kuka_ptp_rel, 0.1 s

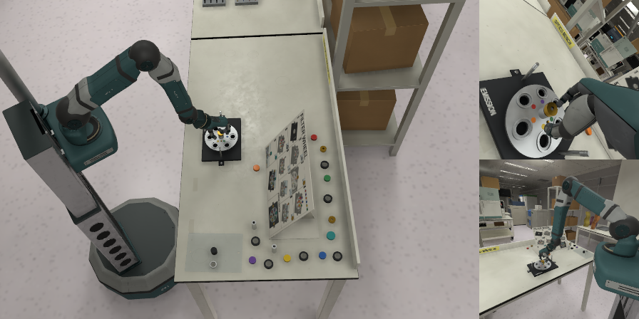R joints 17 53 119 -30 -8, 537 -136 960, 0 -8 -100, 98 -19 1, 25, tips 16 19 124, 16 74 125, 6 43 73. Torso joints 854. Base. Camera 78 -1154 2565, 24 46 -85, 84 -54 -6

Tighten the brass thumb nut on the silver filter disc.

PTP_REL {A1 -0.74, A2 0.15, A3 0.17, A4 -1.09, A5 -4.92}
GRIP(22.8)
